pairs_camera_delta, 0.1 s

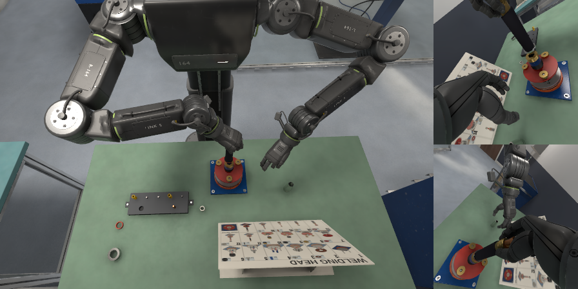R 44 3 703, 1 45 89, 97 20 -11, 14, tips 13 25 105, 21 52 105, 6 52 106, -8 36 47, -18 35 43. L 193 61 791, 2 46 89, 69 -65 32, 46, tips 13 -10 105, 20 -69 106, 6 -69 106, -9 -34 55, -18 -33 50. Base. Camera 936, -2 -46 -89

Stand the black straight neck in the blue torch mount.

R: position x=+0 y=+0 z=-1 rotation rx=-0.5 ry=+0.1 rz=-0.3 grip=-14 thumb thumb_x=+2 thumb_y=+21 thumb_z=-7 index index_x=-2 index_y=-8 index_z=-3 middle middle_x=-1 middle_y=-11 middle_z=-4 ring ring_x=+0 ring_y=+0 ring_z=+0 little little_x=+0 little_y=+0 little_z=+0 | L: position x=+0 y=+0 z=+0 rotation rx=+0.0 ry=+0.1 rz=+0.0 thumb thumb_x=+0 thumb_y=+0 thumb_z=+0 index index_x=+0 index_y=+0 index_z=+0 middle middle_x=+0 middle_y=+1 middle_z=+0 ring ring_x=+0 ring_y=+0 ring_z=+0 little little_x=+0 little_y=+0 little_z=-1
